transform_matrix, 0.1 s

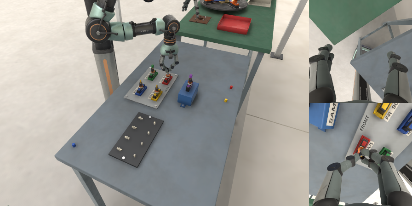R 214 -254 909, 0 -1 -100, -99 13 0, 2, tips 0 -10 145, 12 10 146, -12 8 146. L 509 258 994, 0 0 -100, 31 -95 0, 126, tips 0 75 145, 12 -74 147, -12 -74 147. Base. Camera -38 -1091 1512, 15 70 -70, 98 -21 0
right matrix: -0.129 -0.992 0.003 0.214 -0.992 0.129 -0.006 -0.254 0.005 -0.004 -1.000 0.909; gripper: 0.002; thumb: 0.000 -0.010 0.145; index: 0.012 0.010 0.146; middle: -0.012 0.008 0.146
left matrix: 0.949 0.314 0.003 0.509 0.314 -0.949 0.000 0.258 0.003 0.001 -1.000 0.994; gripper: 0.126; thumb: 0.000 0.075 0.145; index: 0.012 -0.074 0.147; middle: -0.012 -0.074 0.147
base: 0.000 0.000 0.000

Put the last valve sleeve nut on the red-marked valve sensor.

right matrix: -0.129 -0.992 0.004 0.214 -0.992 0.129 -0.007 -0.255 0.006 -0.005 -1.000 0.898; gripper: 0.000; thumb: 0.000 -0.002 0.142; index: 0.012 0.003 0.144; middle: -0.012 0.002 0.144
left matrix: 0.949 0.314 0.003 0.509 0.314 -0.949 0.000 0.258 0.003 0.000 -1.000 0.994
